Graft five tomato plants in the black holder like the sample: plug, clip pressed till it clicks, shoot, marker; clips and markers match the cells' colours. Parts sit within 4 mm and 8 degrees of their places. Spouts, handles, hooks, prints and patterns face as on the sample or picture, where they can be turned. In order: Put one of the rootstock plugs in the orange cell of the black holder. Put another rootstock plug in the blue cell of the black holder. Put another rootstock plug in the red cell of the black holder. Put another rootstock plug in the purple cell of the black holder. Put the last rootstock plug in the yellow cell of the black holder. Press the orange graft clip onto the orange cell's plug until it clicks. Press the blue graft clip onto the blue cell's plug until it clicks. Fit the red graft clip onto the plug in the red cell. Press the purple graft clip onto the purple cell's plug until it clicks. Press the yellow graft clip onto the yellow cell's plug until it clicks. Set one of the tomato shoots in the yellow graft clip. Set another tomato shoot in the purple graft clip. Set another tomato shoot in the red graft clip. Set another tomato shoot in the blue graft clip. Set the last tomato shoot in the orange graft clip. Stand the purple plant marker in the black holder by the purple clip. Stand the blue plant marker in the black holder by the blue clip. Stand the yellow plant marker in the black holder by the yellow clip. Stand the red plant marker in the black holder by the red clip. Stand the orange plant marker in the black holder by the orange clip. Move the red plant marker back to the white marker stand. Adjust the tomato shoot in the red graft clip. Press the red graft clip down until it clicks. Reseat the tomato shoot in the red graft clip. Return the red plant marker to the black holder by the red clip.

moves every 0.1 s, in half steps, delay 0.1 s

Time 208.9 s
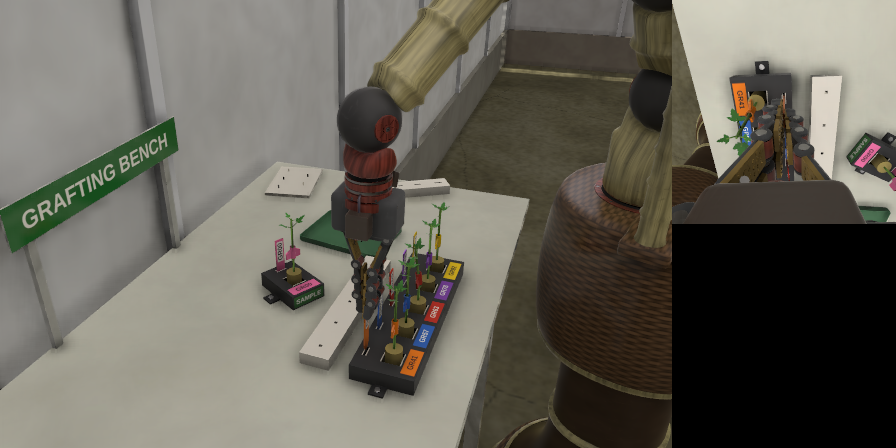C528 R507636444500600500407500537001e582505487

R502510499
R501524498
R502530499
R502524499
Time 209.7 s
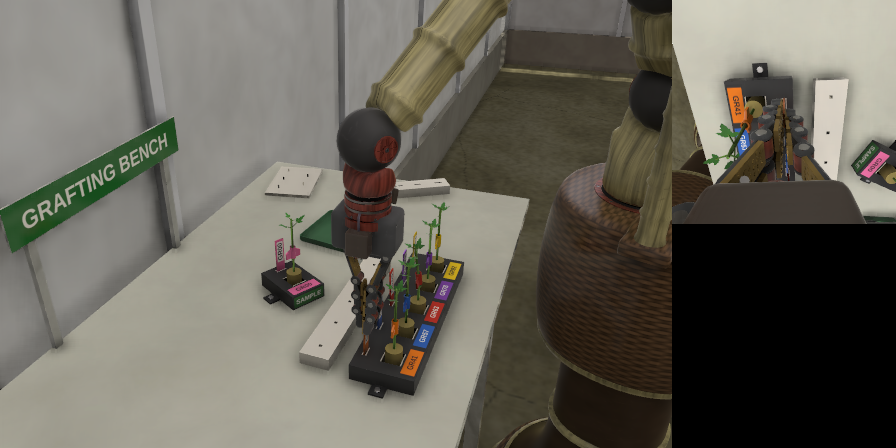C528 R507643443500600500407500537001e579508485

hold
hold
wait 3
R502496499500500500510
R502496499500500500503
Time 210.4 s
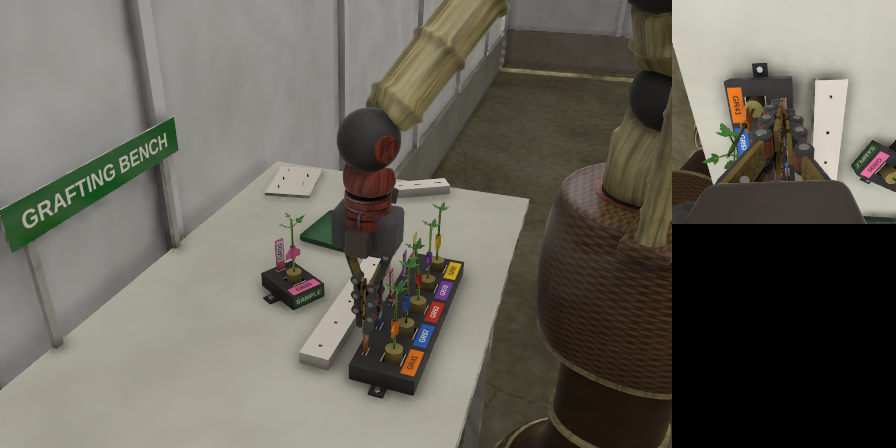C528 R507643443500600500407500537001e579508486

hold
hold
R502496501
hold
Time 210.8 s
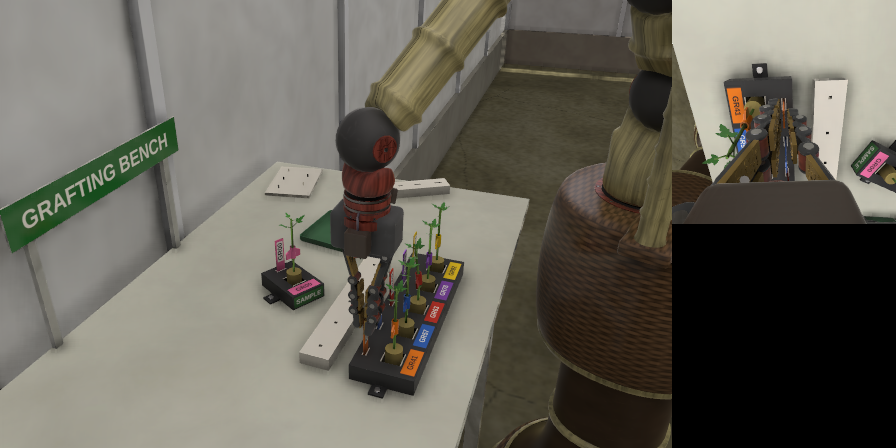C528 R507643443500600500407500537008e579508485

hold
hold
R504482499
R504464499
R502434499
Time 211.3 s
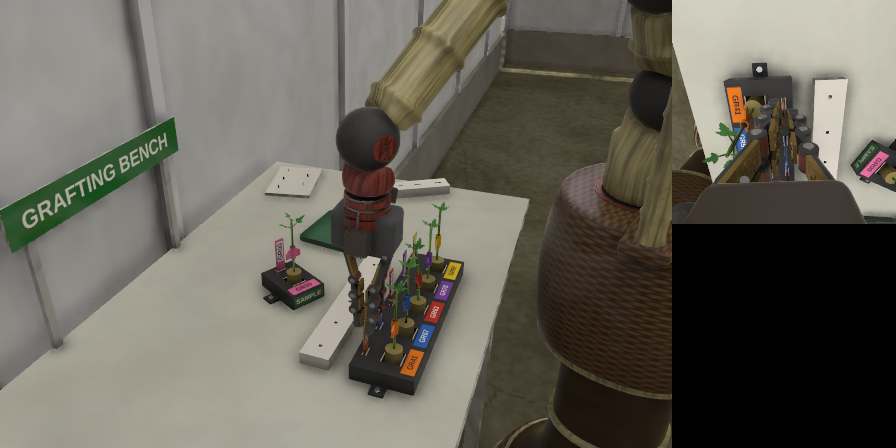C528 R507642443500600500407500537008e580508486

R502410501500500500540
R502388501500500500540
R504384501500500500540
R504386499500500500540
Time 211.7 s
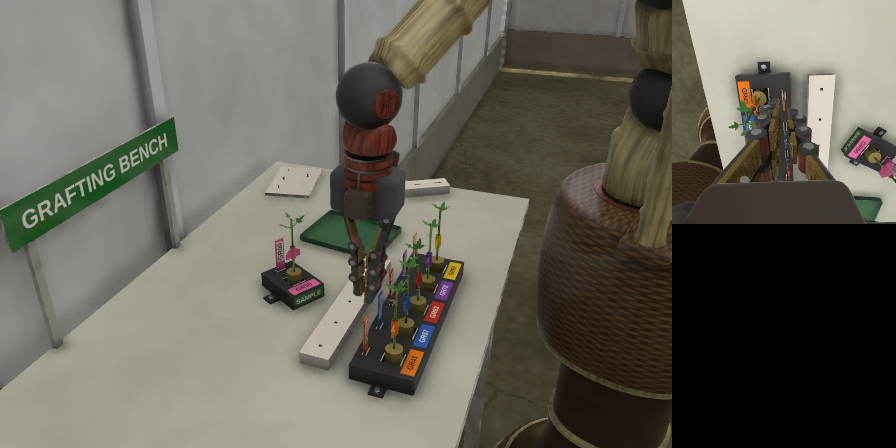C528 R507626443500600500407500537008e586501489

R502398499501500498540
R502424499501500498535
R502452501
R502476501500500500500
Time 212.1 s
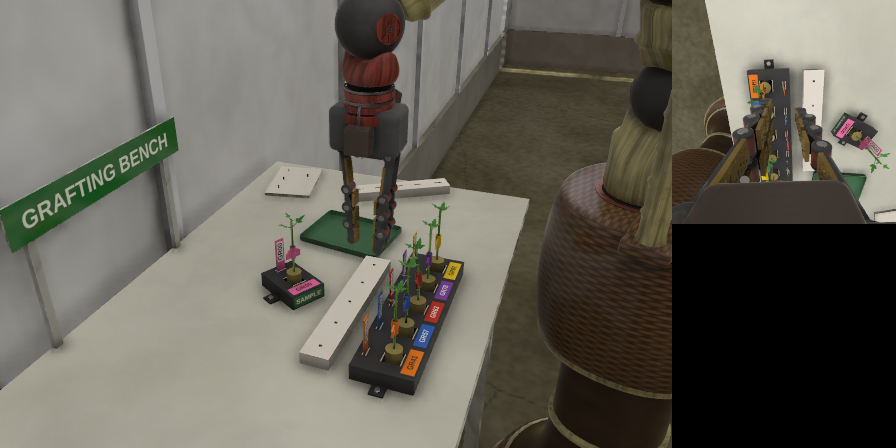C528 R507605443500600500407500537032e591494493

hold
hold
hold
hold
hold
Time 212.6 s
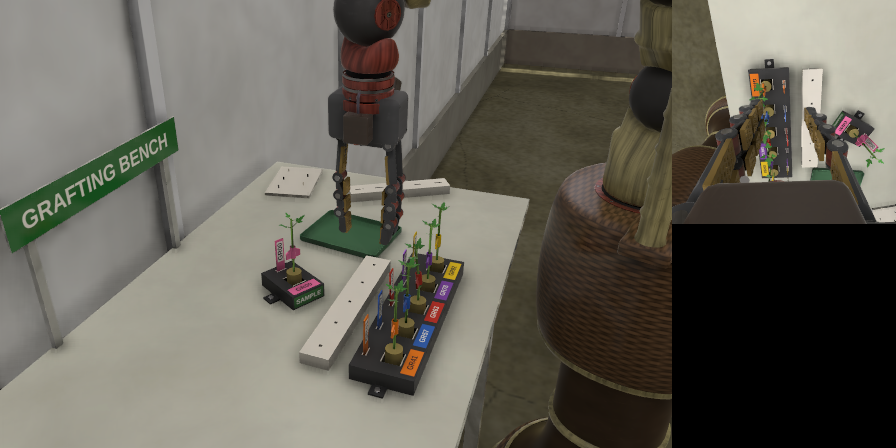C528 R507603443500600500407500537050e592494493

R509500512500500500460
R514506527
R520516551499500498500
R527522567
R529524575499500498500
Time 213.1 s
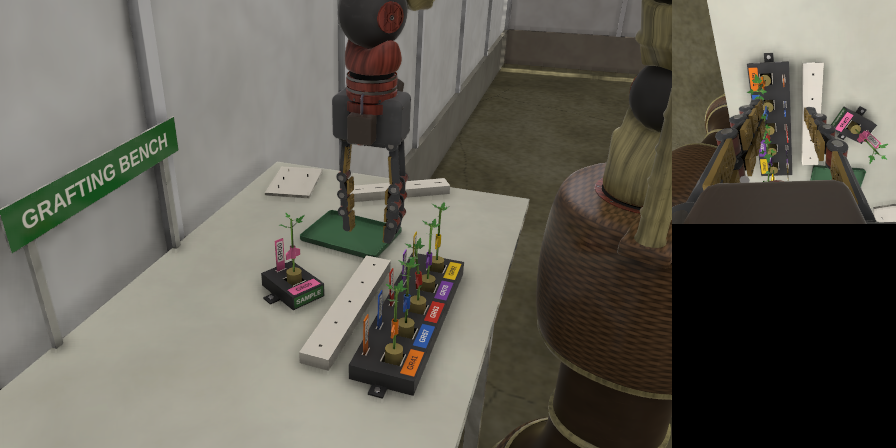C528 R509605448501600500407501537048e593492496

R529524575499500498500
R529526575499500496500
R528528573
R526536565499500498500
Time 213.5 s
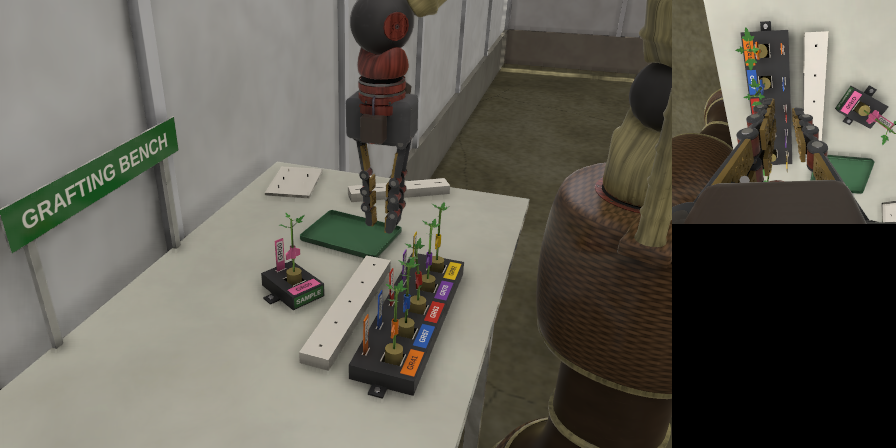C528 R514611464503600499407503537017e597490503

R523544554
R517558533
R510566514502500499500
R509572502
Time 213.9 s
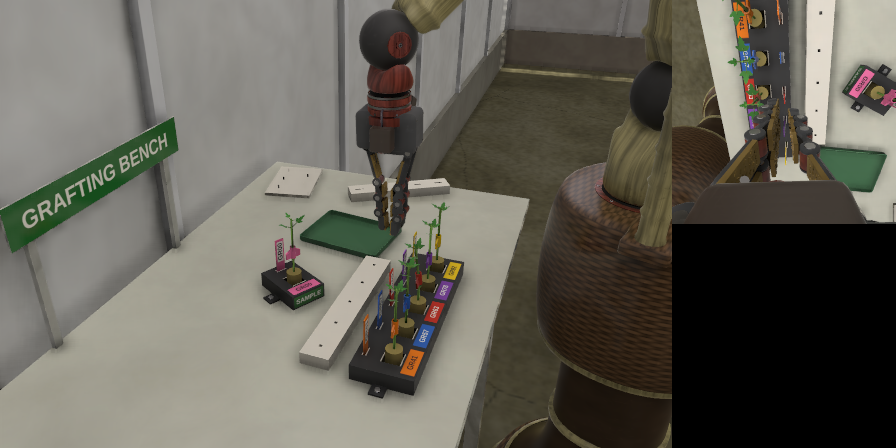C528 R518620475504600498407504537010e597490506

R506570498
R506554500
R506538500
R504516501
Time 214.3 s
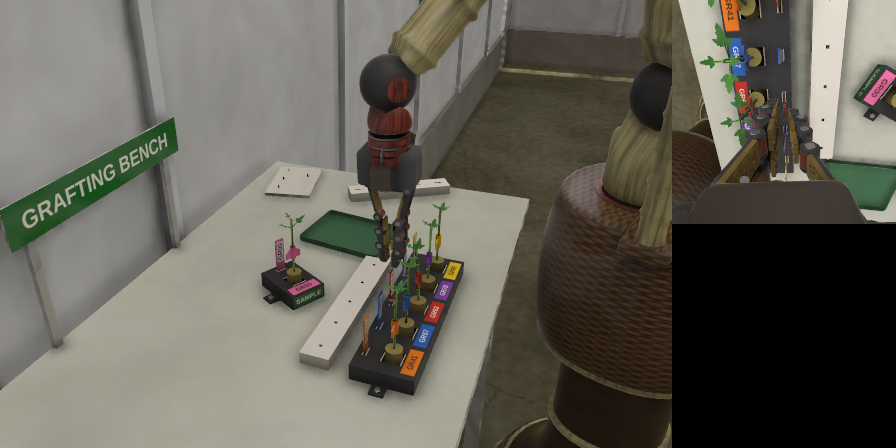C528 R518634475504600499407505537010e590496504

hold
hold
hold
R502506499
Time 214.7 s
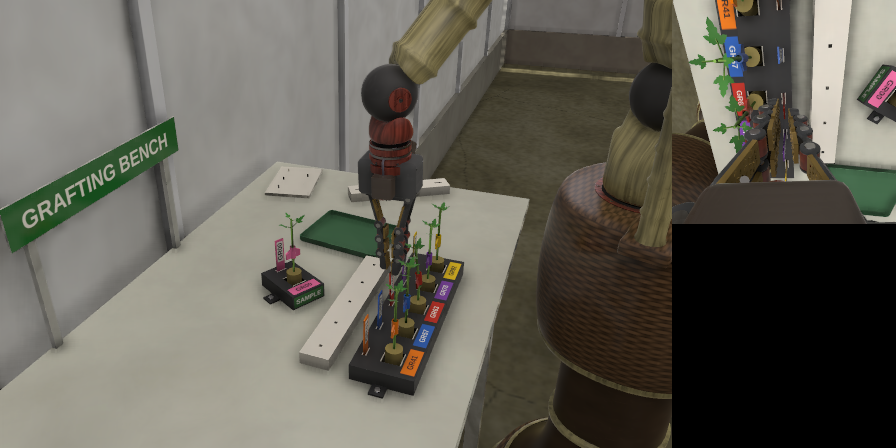C528 R519638476504600499407504537010e589497503

R501516498
R504522499
R502518499
R502510499
